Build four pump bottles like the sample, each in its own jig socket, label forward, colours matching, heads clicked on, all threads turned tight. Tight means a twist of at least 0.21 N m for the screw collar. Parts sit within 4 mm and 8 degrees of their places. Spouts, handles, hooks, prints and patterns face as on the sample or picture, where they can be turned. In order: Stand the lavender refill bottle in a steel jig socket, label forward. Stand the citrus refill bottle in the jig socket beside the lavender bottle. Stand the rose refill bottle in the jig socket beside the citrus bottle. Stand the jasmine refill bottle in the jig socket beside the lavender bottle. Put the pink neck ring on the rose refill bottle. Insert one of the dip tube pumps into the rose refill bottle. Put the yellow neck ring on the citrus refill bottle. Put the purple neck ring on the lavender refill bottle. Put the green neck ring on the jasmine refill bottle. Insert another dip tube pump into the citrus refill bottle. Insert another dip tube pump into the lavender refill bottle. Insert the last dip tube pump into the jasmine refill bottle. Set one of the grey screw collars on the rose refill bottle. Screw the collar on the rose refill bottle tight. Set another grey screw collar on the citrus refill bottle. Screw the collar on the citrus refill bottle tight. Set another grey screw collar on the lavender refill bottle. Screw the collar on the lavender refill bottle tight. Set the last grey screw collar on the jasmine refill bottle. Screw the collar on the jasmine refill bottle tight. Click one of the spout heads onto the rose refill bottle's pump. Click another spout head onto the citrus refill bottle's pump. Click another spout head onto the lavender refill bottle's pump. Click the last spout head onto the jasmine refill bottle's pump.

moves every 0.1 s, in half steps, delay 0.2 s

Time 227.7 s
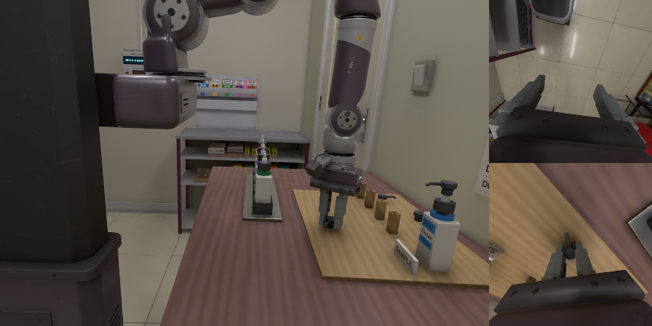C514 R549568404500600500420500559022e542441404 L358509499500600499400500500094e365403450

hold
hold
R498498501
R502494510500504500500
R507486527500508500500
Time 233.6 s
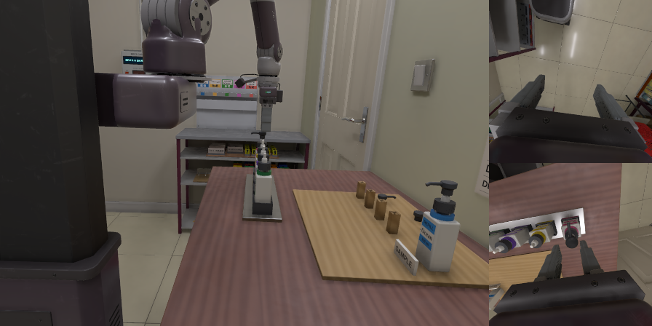C514 R523528486501600500502500600037e501413453 L358509499500600499400500500094e365403450

R616520434
R618528433499498496500
R614534435500498494500
R612538435500498494500
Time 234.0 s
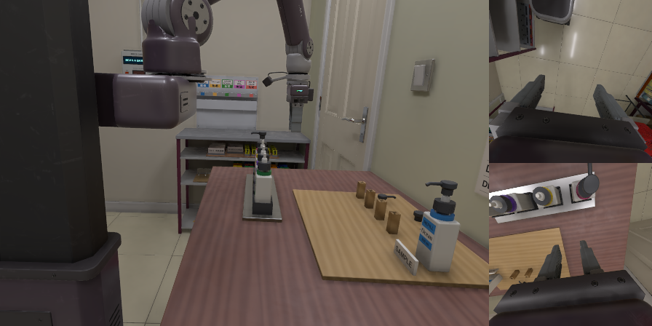C514 R547532473502600500501500600037e515418445 L358509499500600499400500500094e365403450

R611544438500498494500
R611548438500498494500
R608552437500498494500
R605556440500498494500
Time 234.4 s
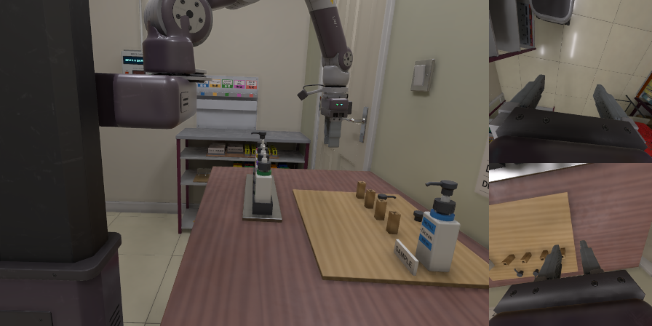C514 R572541460505600500499500600037e530430438 L358509499500600499400500500094e365403450

R597560446500498494500
R584562451500498494500
R559556463
R531542481
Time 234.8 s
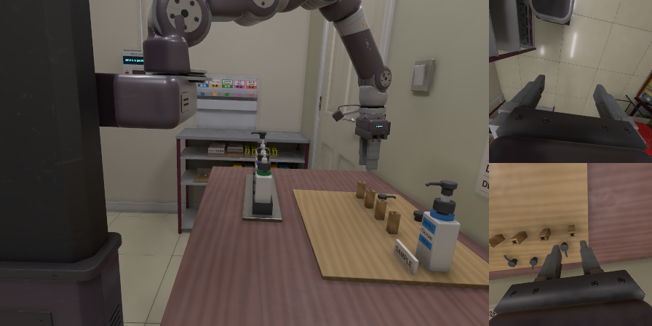C514 R591552450507600500498500600037e541449431 L358509499500600499400500500094e365403450

R513524490
hold
hold
hold
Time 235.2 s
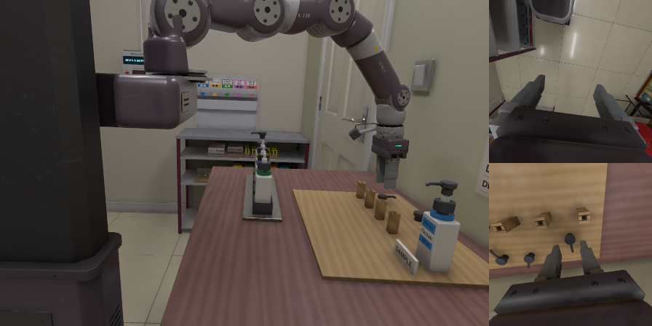C514 R598560447508600500498500600037e543457429 L358509499500600499400500500094e365403450

R497512499
R496526500
R496536500500498500500
R498536501
